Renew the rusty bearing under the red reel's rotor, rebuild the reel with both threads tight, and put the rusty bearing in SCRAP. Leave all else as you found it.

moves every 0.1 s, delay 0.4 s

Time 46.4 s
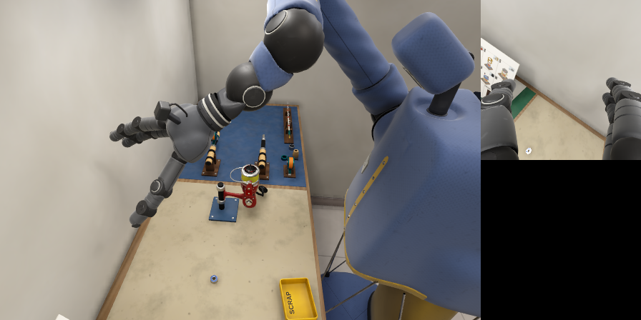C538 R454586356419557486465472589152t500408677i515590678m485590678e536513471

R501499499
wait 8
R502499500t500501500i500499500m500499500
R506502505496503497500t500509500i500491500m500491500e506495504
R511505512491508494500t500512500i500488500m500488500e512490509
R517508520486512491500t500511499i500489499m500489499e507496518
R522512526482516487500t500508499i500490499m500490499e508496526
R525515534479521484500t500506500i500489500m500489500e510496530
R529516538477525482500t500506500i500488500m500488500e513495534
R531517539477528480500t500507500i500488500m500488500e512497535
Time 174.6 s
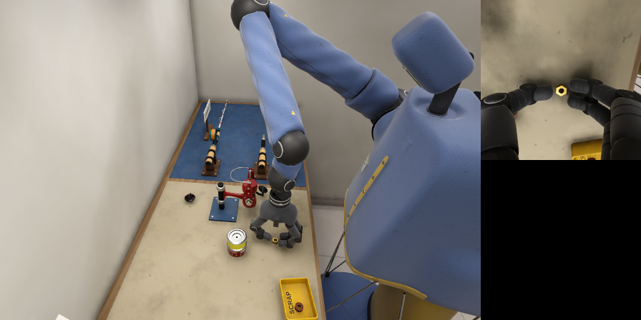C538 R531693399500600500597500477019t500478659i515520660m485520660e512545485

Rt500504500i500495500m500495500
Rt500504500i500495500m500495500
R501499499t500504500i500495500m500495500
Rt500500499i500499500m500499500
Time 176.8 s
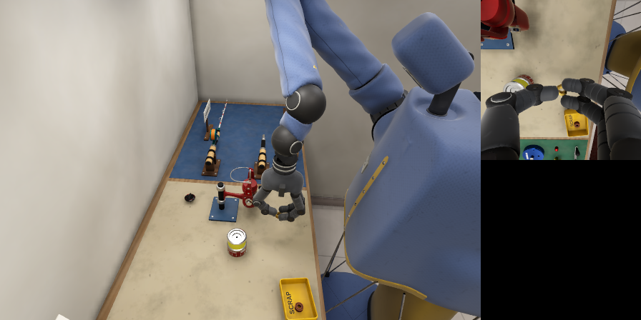C538 R531656399499600500599501488003t500485658i515510660m485511660e534520497

R470496547501493500500e516507539
R470501547501493500500e514508536
R474502540501495500500e510507529
R481502530501497501500e508505521
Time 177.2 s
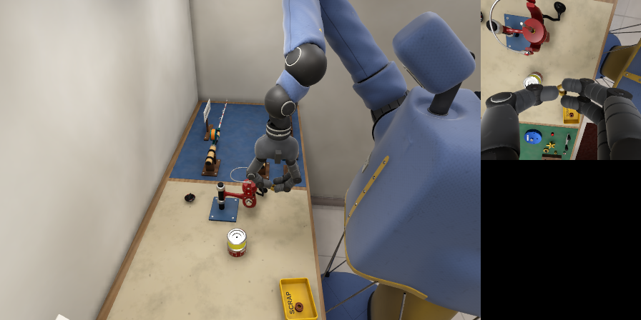C538 R523641411500600500600500500003t500485658i515510660m485511660e547515513

R490501516
hold
R500499499
hold
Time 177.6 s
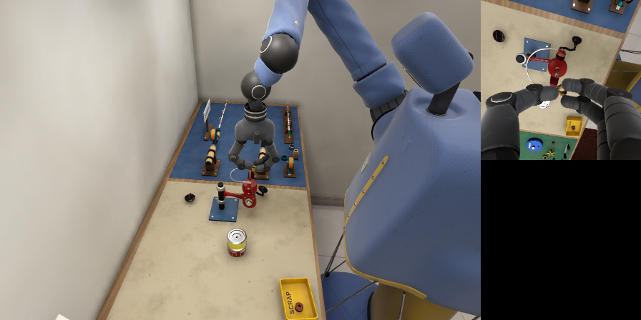C538 R512642429501600499600499508003t500485658i515510660m485511660e552518526

R500500499
R500503499
R500506499
R500507499
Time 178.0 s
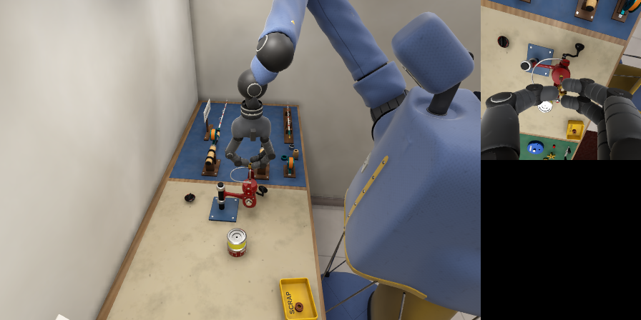C538 R511642430500600500600500508003t500485658i515510660m485511660e552518526

R500508499
R501509499
R501509498
R501510498
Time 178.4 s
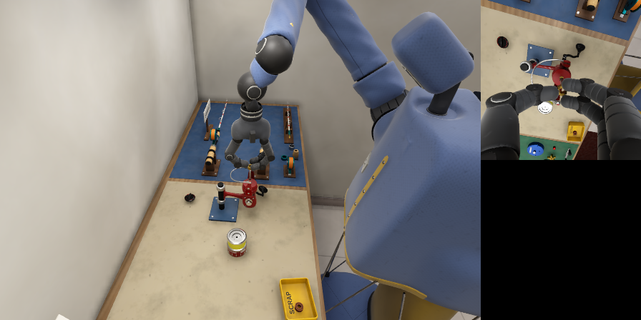C538 R511644431500600500600500508003t500485658i515510660m485511660e551519526

R501511499
R501511499
R501510499e494505500
R501508499e496504500
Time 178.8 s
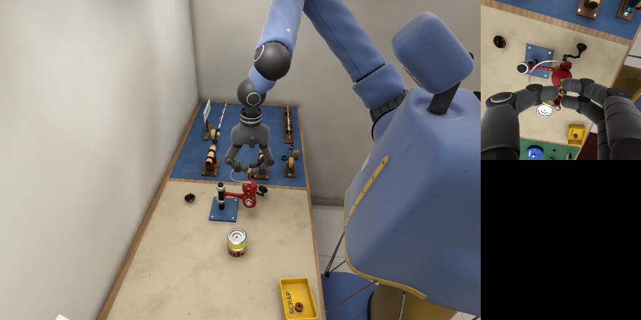C538 R511648430500600500600500508003t500485658i515510660m485511660e548521526

R500507498e496505501
R500506498e496505501
R501504499
R501504499
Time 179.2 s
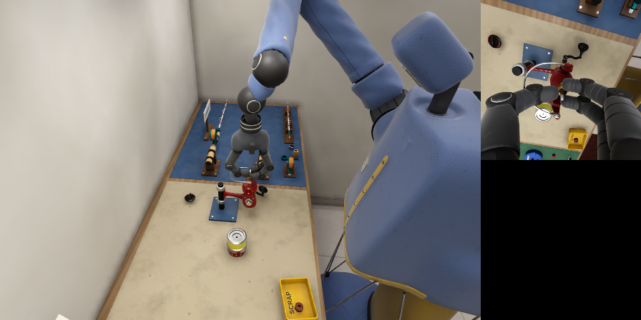C538 R511654431500600500600500508003t500485658i515510660m485511660e545524525

R501504499
R501503499
R501502499t500504498
Rt500502499i500499499m500499499
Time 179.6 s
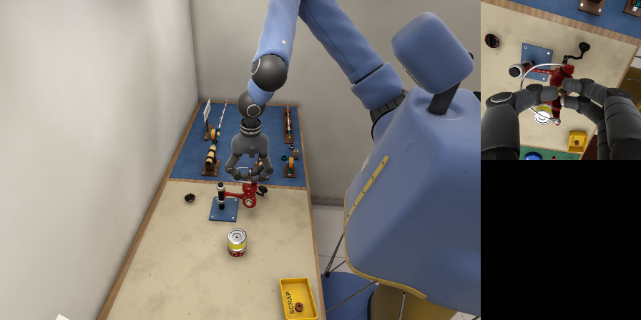C538 R511656431500600500600500508003t500485658i515510660m485511660e544525525

Rt500498499i500504499m500504499
Rt500496500i500507500m500507500
Rt500495500i500507500m500507500
Rt500497501i500505501
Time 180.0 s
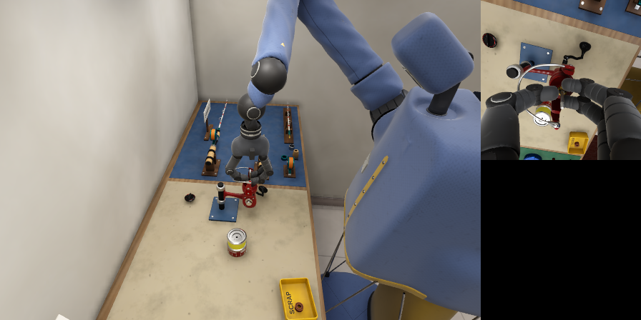C538 R511658430500600500600500508003t500485658i515510660m485511660e543526525

hold
R500499498
hold
hold
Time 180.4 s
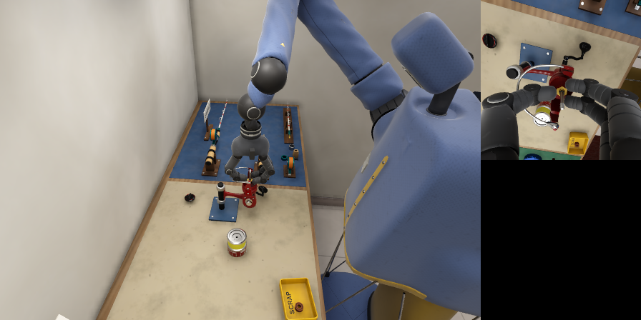C538 R511658431500600500600500508013t500481658i515517660m485517660e543526525

hold
R501493499
R501486499
R501478498
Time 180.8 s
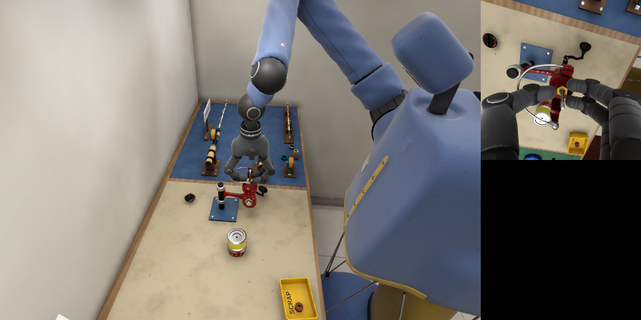C538 R511658430500600500600500508015t500481659i515518660m485518660e543526525

R501471498e516487503
R505463498500500498500e522483503
R513460497500502496500e523484505
R527469496500505491500e515493508
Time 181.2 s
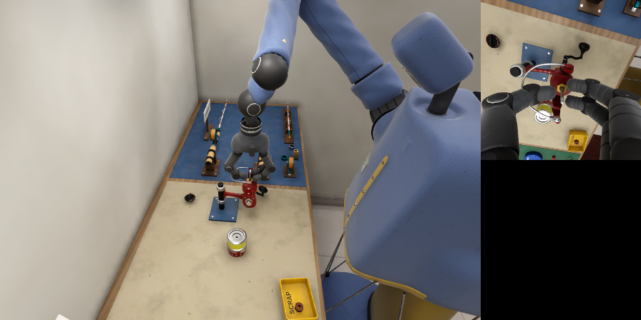C538 R511652430500600500600500508015t500481659i515518660m485518660e546524526

R540480495499508485500e505502510
R544487494499509481500e498509512
R543490495500509480500e494513512
R538492495501507484500
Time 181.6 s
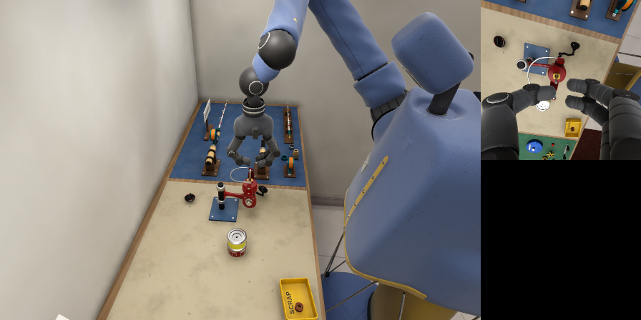C538 R517637430506600499600494505015t500481659i515518660m485518660e555517528

R530493495501505489500
R518496496
R507499498500501497500
hold
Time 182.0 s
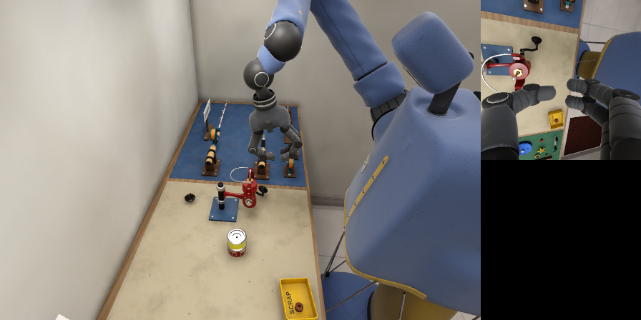C538 R536632428530595497595470492015t500481659i515518660m485518660e554520532

hold
R500499499
Rt500491508i500508508m500508508
Rt500470519i500530519m500530519
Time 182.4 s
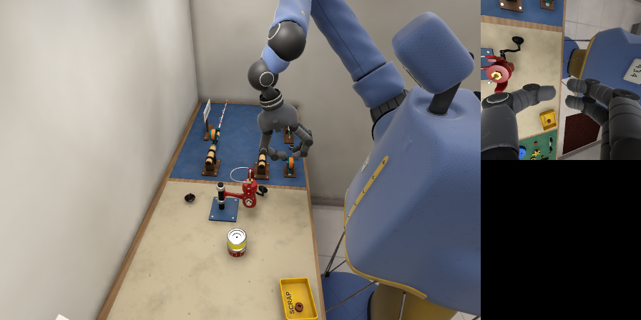C538 R541631427535594496593465490015t500481659i515518660m485518660e553522533

Rt500447519i500549519m500549519
Rt500443509i500555509m500555509
Rt500460499
Rt500479496i500521497m500520498
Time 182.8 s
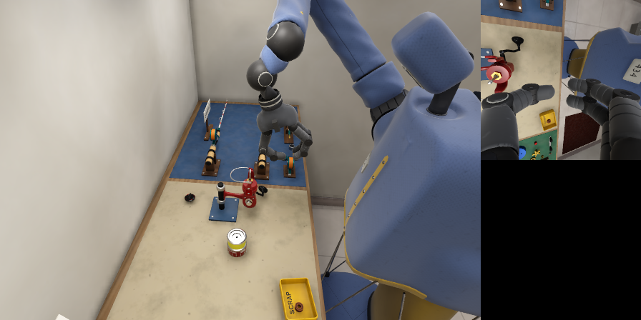C538 R540631428536593496593464490038t500469669i515529671m485530670e553522534

Ri500511497m500511497
Rm500507498
R501501498
R498512497500501500500
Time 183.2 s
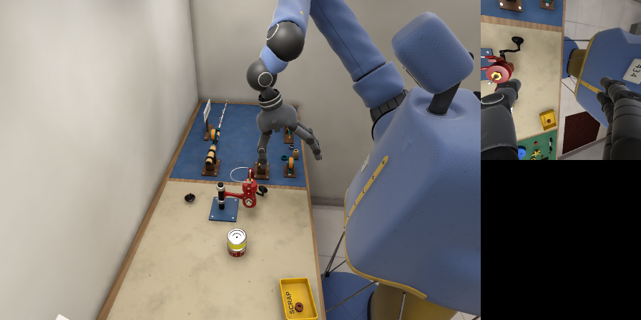C538 R540631428536593496593464490146t500413678i515582680m485582680e553522534

R496523497500502500500i500501500
R497525497500503500500e486514501
R499522497
R501518497500502500500
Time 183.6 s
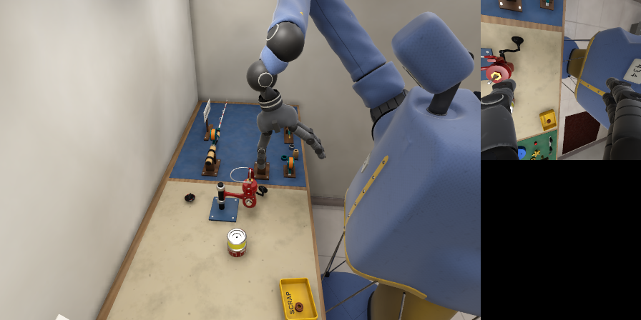C538 R540633427535593496593464489152t500408677i515590678m485591678e551524533

R500514499
R495508508500501501500
R490503514
R491500498
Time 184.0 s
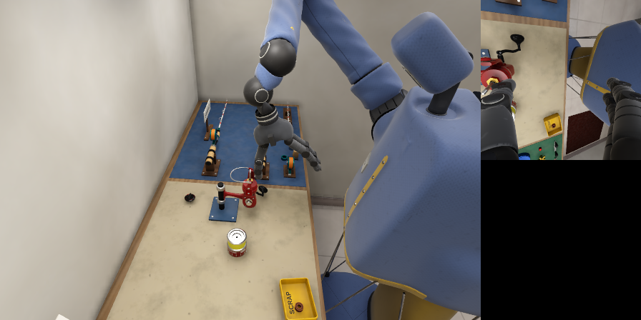C538 R539644426536593495592464486152t500408677i515591678m485591678e545529533

R496499479e489499484
R508499482e495499492
R517499499t500495497e506501509
R507499515t500498499e511501517
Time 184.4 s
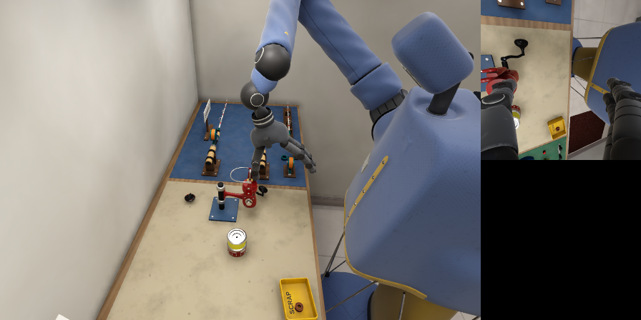C538 R536646429536593494592464485152t500411678i515591678m485591678e544531535

R490499517e508501512
R486499497e495501495
R493499477e486500483
R508499481e494500492
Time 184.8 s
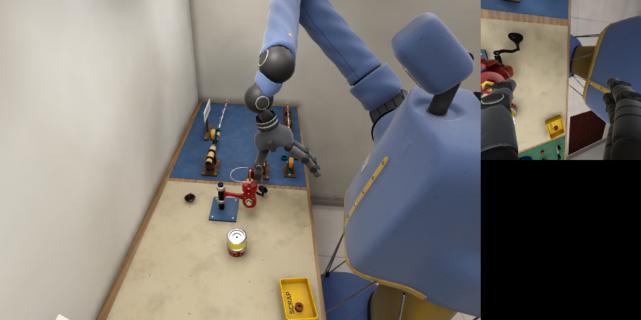C538 R539646427535593495592464485152t500408676i515591678m485591678e544531533

R517499499t500494497e506501509
R507499515t500498499e511502516
R490499517e508501511
R487499496e495501495
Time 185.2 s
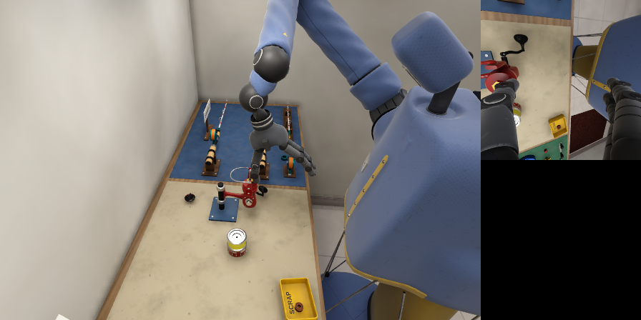C538 R536646425535593494592464484152t500411678i515591678m485591678e543531532

R494499477e486500483
R508499481e493501492
R517499498t500494498e505502509
R507499515t500498499e511502516
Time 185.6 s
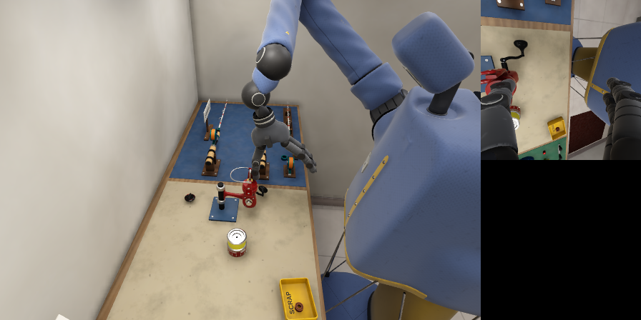C538 R536646430535593494592464485152t500410677i515591678m485591678e545531535

R490499517e508501511
R487500497e495501495
R494499477e486500483
R508499481e493500492
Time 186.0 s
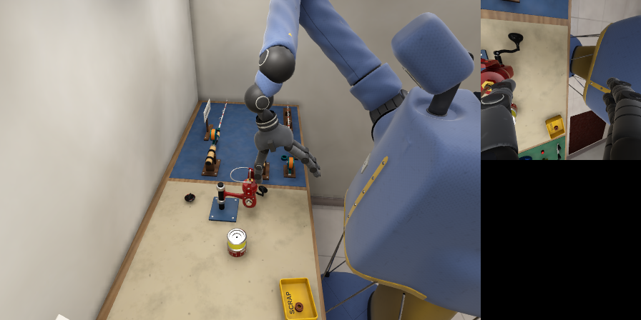C538 R539646427535594495592465485152t500407677i515591678m485591678e544531533

R516499498t500494498e505501508
R507499514t500498499e511502516
R490499517e508502512
R487499497t500501500e495501495
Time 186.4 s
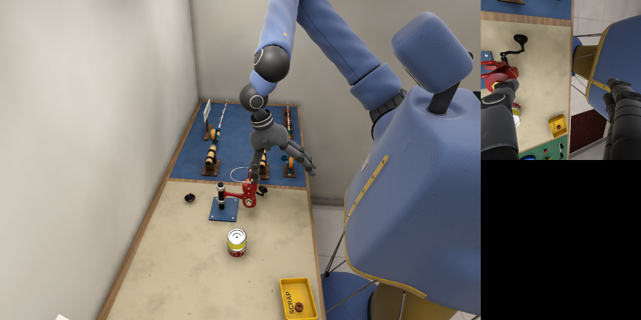C538 R536646425535593494592464484152t500411678i515591678m485591678e543531533

R494499477e486500483
R508499481e493500492
R516500498t500493498e505501508
R507499514t500497499
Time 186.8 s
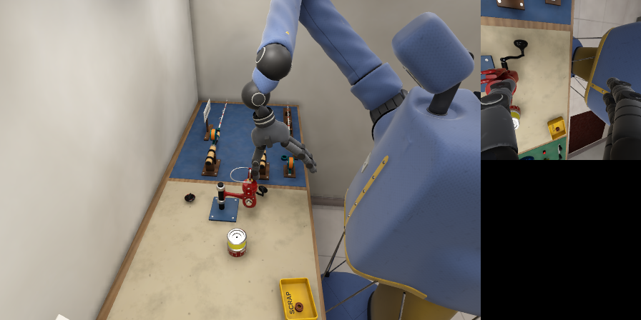C538 R536646430535593494592464485152t500408676i515591678m485591678e546531536

R491499517
R487499497t500501500
R494499477
R508499481
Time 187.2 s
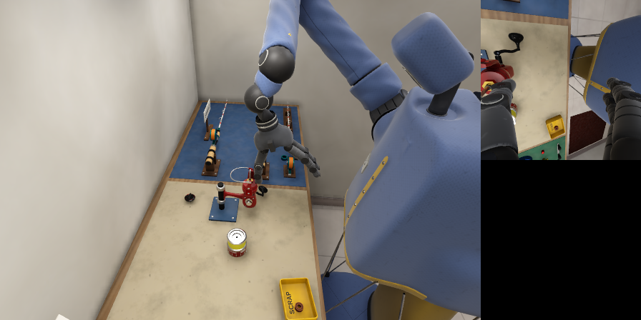C538 R539646428535594495592465485152t500407676i515591678m485591678e545531535

R516500499t500494498e506500508
R507499515t500498499e512500515
R491498516e508501511
R487499496e495501495
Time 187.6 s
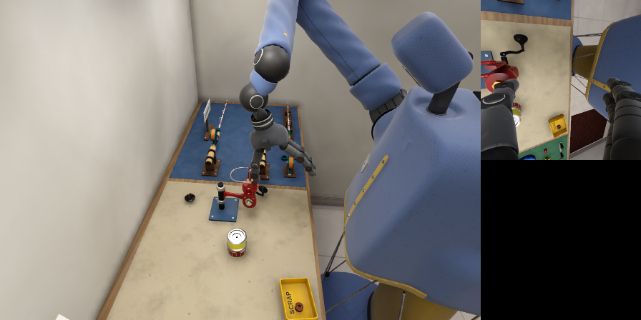C538 R537646425535593495592464484152t500410677i515591678m485591678e542532532

R493500477e486500483
R508500482e493500492
R516499499t500494498
R507498514
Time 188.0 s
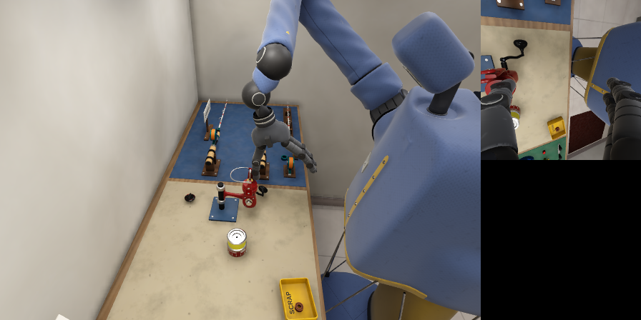C538 R536646430535593494592464485152t500408676i515591678m485591678e546531536

R490499516
R487500497
R494500478t500501500
R508499481t500498499e495499492
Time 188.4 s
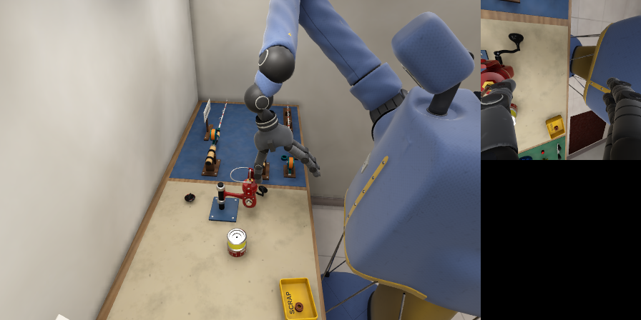C538 R539646428535594495592465485152t500407676i515591678m485591678e545531535

R517499498e507500507
R507498514e512501516
R490499517e508501512
R487500497e495501495
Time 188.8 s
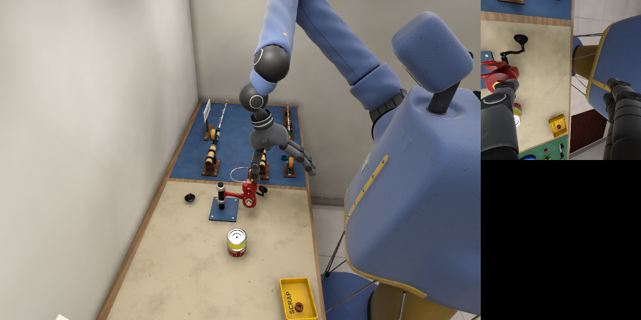C538 R537647425535593495592464484152t500410677i515591678m485591678e542531532

R494500477e485500483
R508499481e493501492
R517499499t500494497e505502509
R507499515t500498499e511502516
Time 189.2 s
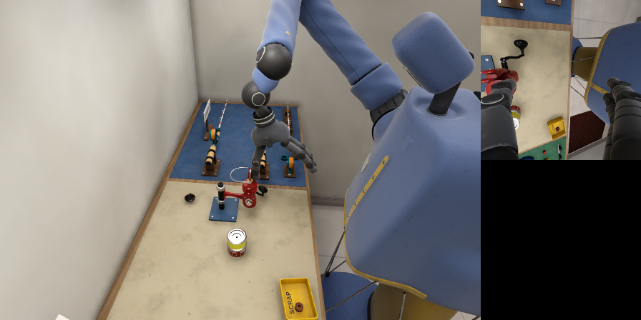C538 R536646430535593494592464485152t500410677i515591678m485591678e544532535

R490499517e508501511
R487500496e495501495
R494499477e486500483
R508499481e493501492
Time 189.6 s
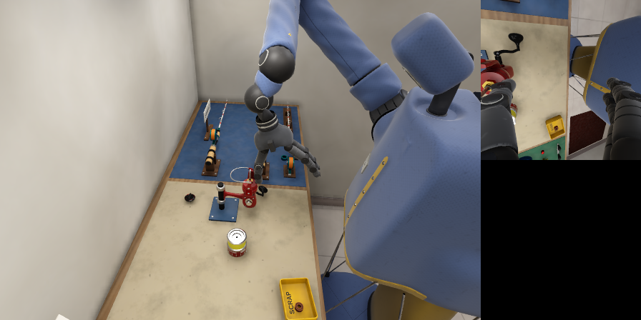C538 R539646428535594495592465485152t500408676i515591678m485591678e545531536

R516499499t500494498e505502508
R507499514t500498499e511502516
R491499516e507501511
R487499497t500501500e495501495
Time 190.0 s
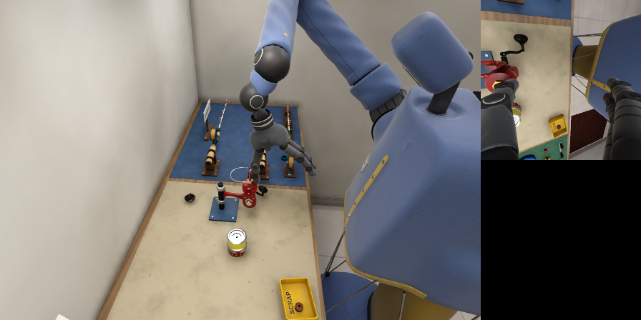C538 R537647425535593495592464484152t500409677i515591678m485591678e542531532

R493499478e486500483
R508500482e493501492
R517500498t500494498e505501508
R507499514
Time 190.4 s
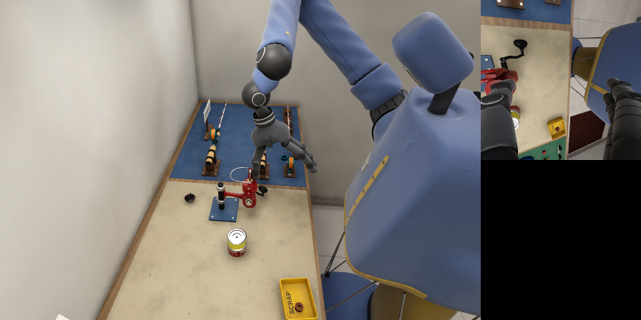C538 R536646430535593494592464485152t500410677i515591678m485591678e544532535

R490498517
R487499497
R494500477
R507499476t500498499
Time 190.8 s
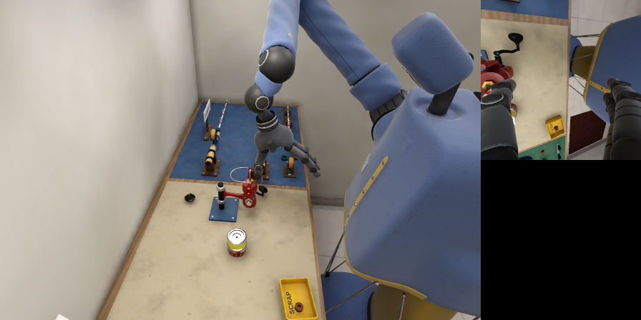C538 R539647427535594495592465485152t500408677i515591678m485591678e543532534

R517500489e500500500
R515499499
hold
R501499499
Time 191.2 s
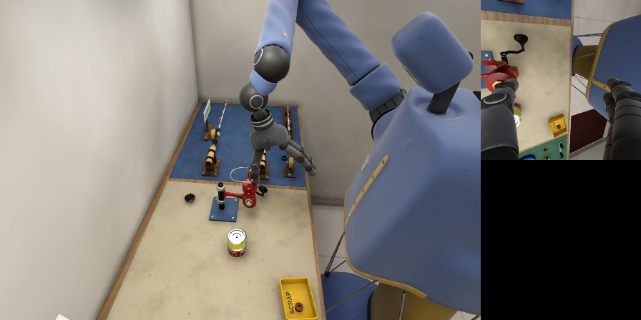C538 R536646425535593494592464484152t500411678i515591678m485591678e542532533

hold
hold
hold
R502499499
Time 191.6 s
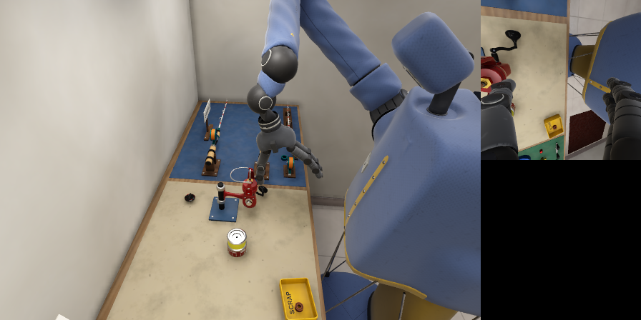C538 R540646424535594494592465485152t500408677i515591678m485591678e542532533

R502499498
hold
hold
R501499499
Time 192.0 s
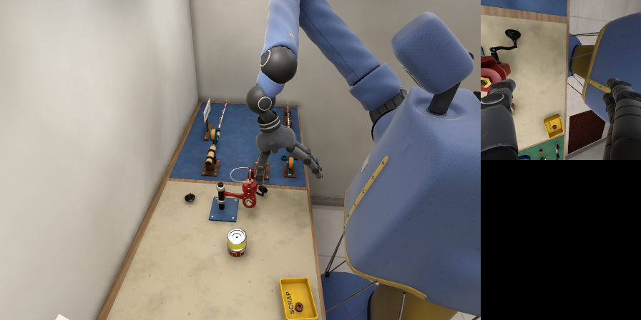C538 R540646424535593494592464485152t500408677i515591678m485591678e542532533

hold
R500499503
R498499511
R494499515
R489499515
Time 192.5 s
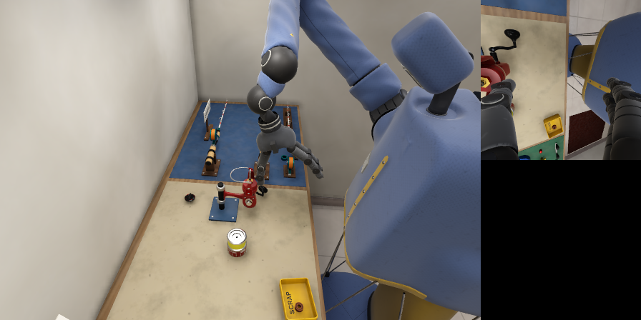C538 R541646424535593494592464485152t500408677i515591678m485591678e542532533

R488499502
R492499482e489498484
R502500478e489498485
R515500491e500501501
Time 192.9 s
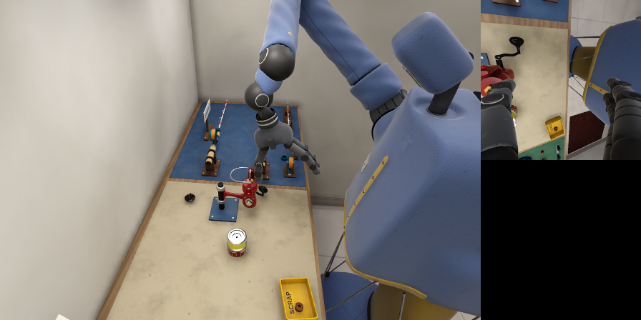C538 R538646430535593494592464485152t500408677i515591678m485591678e545532537

R514499508e510502514
R497499519e511502516
R487499508e502501504
R489499484e489500487
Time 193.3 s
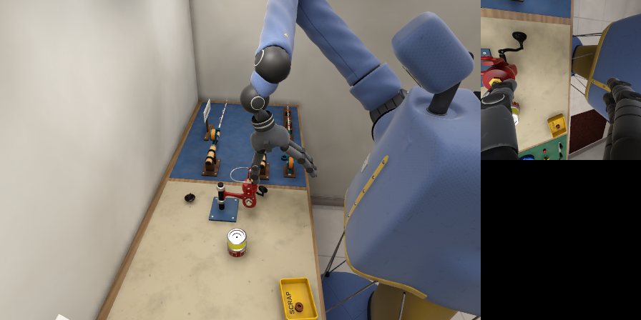C538 R537647425535593495592464484152t500409677i515591678m485591678e542532532

R501499478
R515499492
R514499509
R497499519
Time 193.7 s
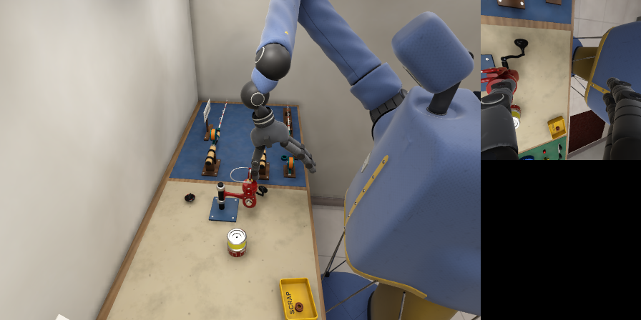C538 R536646428536593494592464485152t500412678i515591678m485591678e543532534

R487499508
R489499484e490499486
R501500477e489498485
R515500491e500501501
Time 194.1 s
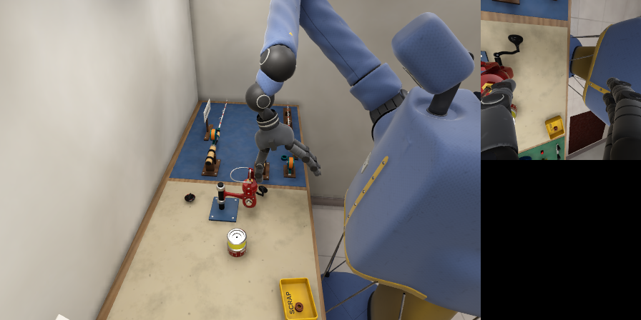C538 R539646428535594494592465485152t500408677i515591678m485591678e544532535

R514499509e510502514
R498499519e511502516
R487499508e501501504
R489499484e488500486
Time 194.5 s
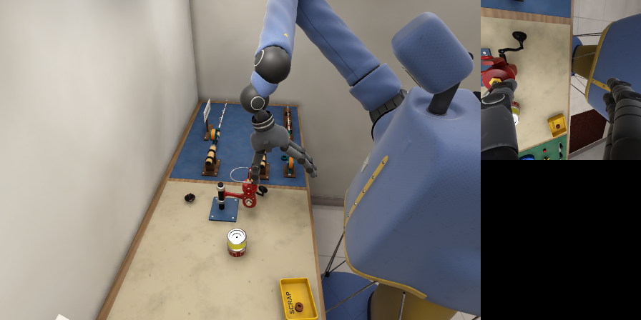C538 R538647425535593495592464485152t500408677i515591678m485591678e542532533

R501500478e489500485
R515499491e501501502
R514498509e510502515
R497499519e511502516
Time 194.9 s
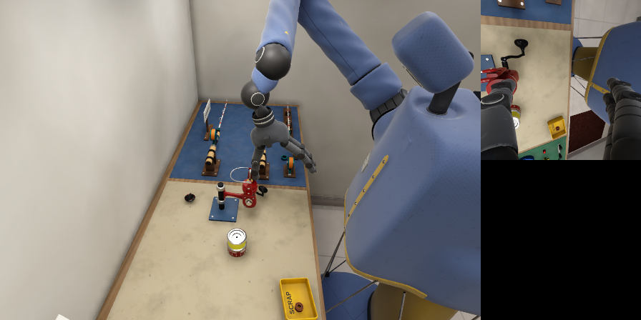C538 R536646428536593494592464485152t500412678i515591678m485591678e543532534

R487500508e501501503
R489499484e488500486
R501499477e488500486
R515500491e500502502
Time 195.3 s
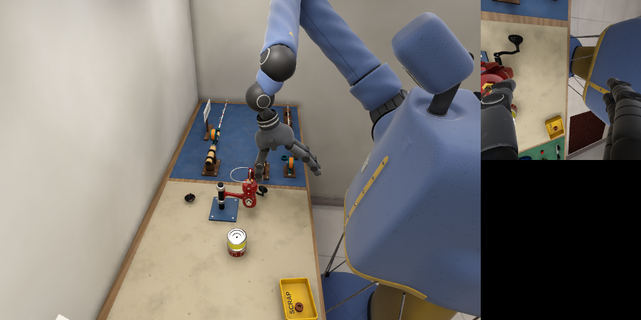C538 R539646428535594494592465485152t500408677i515591678m485591678e544532535

R515499509e510502514
R500500518e511502516
R490500513
R490500502
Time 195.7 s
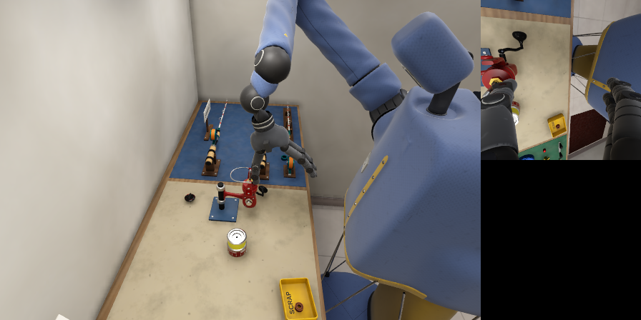C538 R538647425535593495592464485152t500408677i515591678m485591678e542532533

R495500493
R499499489
R499499487
R498499485
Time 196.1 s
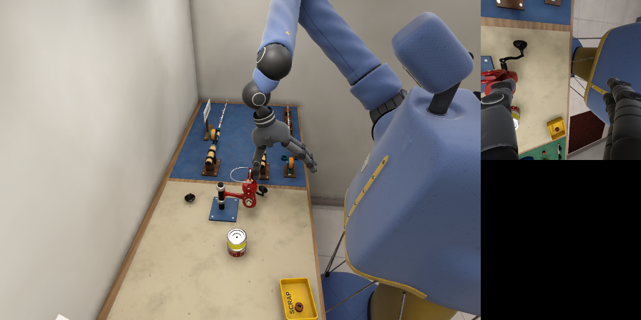C538 R537647431535593494592464485152t500408677i515591678m485591678e545533537

R500499487t500495498
R504499491
R509499498t500495498
R513498506
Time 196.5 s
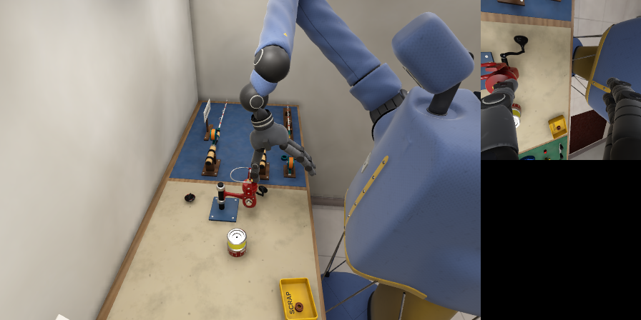C538 R536647426535593495592464484152t500412678i515591678m485591678e542533533

R508498512t500501500e511499514
R497499516e511499513
R491500512e506501508
R492500503e500501502
